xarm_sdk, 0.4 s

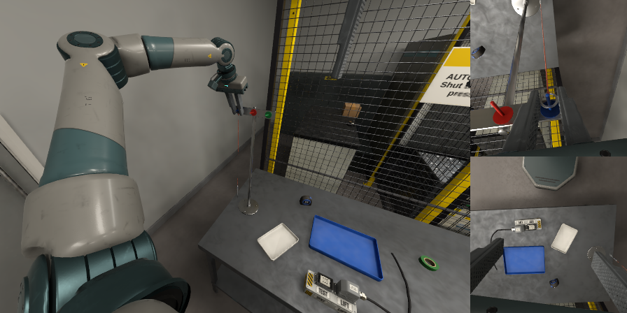R 441 52 1607, 0 0 -100, 0 100 0, 128. L 682 525 1409, 46 9 -88, -19 98 0, 25. Camera 123 62 1625, 64 55 -54, 65 -76 0
right.set_servo_cartesian([440.5, 51.7, 1607.4, -179.9, -0.1, 179.9])
right.set_gripper_position(850)
left.set_servo_cartesian([681.8, 525.2, 1408.9, 180.0, 28.0, -168.8])
left.set_gripper_position(167)

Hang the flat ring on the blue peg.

right.set_servo_cartesian([440.7, 51.7, 1607.4, -180.0, 0.0, 179.9])
left.set_servo_cartesian([681.9, 525.3, 1408.4, 180.0, 28.0, -168.8])
left.set_gripper_position(280)
